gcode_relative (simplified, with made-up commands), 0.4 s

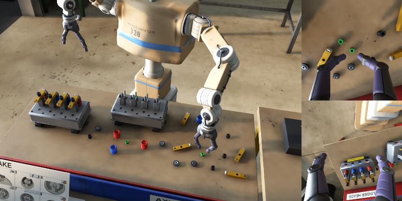R 324 -305 299, 0 0 -100, 0 100 0, 126, tips 0 -74 146, 0 74 147. L 442 498 57, 0 0 -100, 14 99 0, 29, tips 0 23 146, 0 -23 146. Base. Camera 1304 674 1142, -65 -34 -68, -47 88 1

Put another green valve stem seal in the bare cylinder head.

T2 G91 G1 X0.0 Y0.4 Z-33.1
